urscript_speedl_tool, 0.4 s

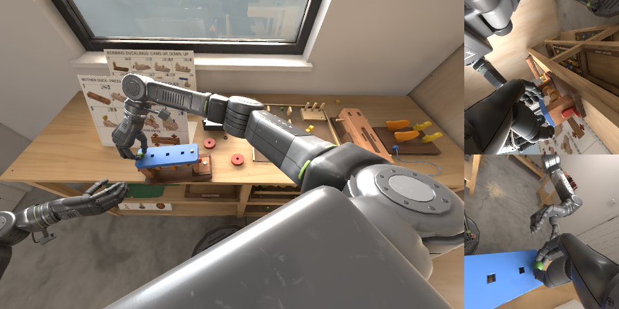R -319 456 304, -9 100 -1, -54 -6 -84, 12, tips 15 33 124, 24 60 125, 6 60 125, -10 43 56, -22 42 51. L -385 490 196, 26 31 92, -95 -10 30, 59, tips 15 -10 124, 22 -84 125, 4 -84 125, -12 -85 122, -27 -86 109. Base. Head -27 55. Camera 603, 1 83 55, 100 -1 0

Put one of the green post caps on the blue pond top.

speedl(in_tool([0.000, 0.000, 0.006, 0.00, 0.00, 0.00]), a=5) # right
rq_move(210) # right
set_thumb([0.000, -0.026, 0.006]) # right
set_index([0.001, 0.018, 0.004]) # right
set_middle([0.000, 0.018, 0.005]) # right
set_ring([0.000, 0.000, 0.000]) # right
set_little([0.000, 0.000, 0.000]) # right
speedl(in_tool([0.000, 0.000, 0.000, 0.00, 0.00, 0.00]), a=5) # left
rq_move(97) # left
set_thumb([0.000, 0.000, 0.000]) # left
set_index([0.000, 0.000, 0.000]) # left
set_middle([0.000, 0.000, 0.000]) # left
set_ring([0.000, 0.000, 0.000]) # left
set_little([0.000, 0.000, 0.000]) # left
set_base([0.000, 0.000, 0.000])
set_head([0.00, 0.00])
